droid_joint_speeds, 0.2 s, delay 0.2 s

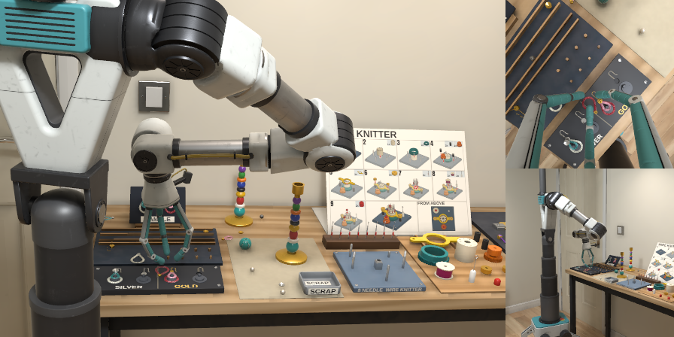R joints 49 41 -101 133 33 -92 -107, 334 -106 47, 14 -10 -99, -90 -42 -8, 25, tips 0 -19 199, 17 10 200, -17 9 199. Torso joints 521. Base. Camera -911 -409 720, 94 9 -33, 12 -99 7

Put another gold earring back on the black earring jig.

[0.01, -0.04, 0.01, -0.03, 0.02, 0.00, 0.00, 0.85, 0.000, 0.000, 0.000, 0.000, 0.000, 0.000, 0.000, 0.000, 0.000, 0.000, 0.000, 0.000, 0.00]
